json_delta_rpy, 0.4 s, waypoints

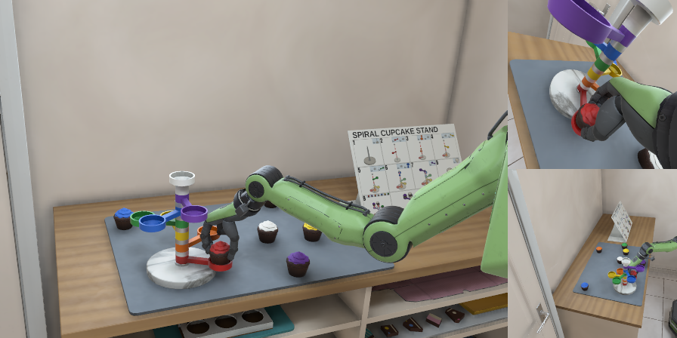R 683 -195 73, 0 0 -100, 99 -10 0, 44, tips 15 15 124, 24 74 126, 6 74 126, -10 42 59. Base. Camera 133 739 671, 42 -84 -34, -88 -46 5

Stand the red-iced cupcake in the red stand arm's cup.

{"arm": {"position": {"x": 0.0, "y": -0.1, "z": -2.3}, "rotation": {"roll": -0.1, "pitch": 0.0, "yaw": 0.0}, "grip": 0.30, "thumb": {"thumb_x": 0.0, "thumb_y": 5.2, "thumb_z": -0.5}, "index": {"index_x": -0.1, "index_y": -2.1, "index_z": -0.2}, "middle": {"middle_x": -0.1, "middle_y": -2.5, "middle_z": -1.0}, "ring": {"ring_x": 0.0, "ring_y": -0.7, "ring_z": 0.7}}, "base": {"forward": -0.1, "left": 0.0, "turn_left": 0.0}}
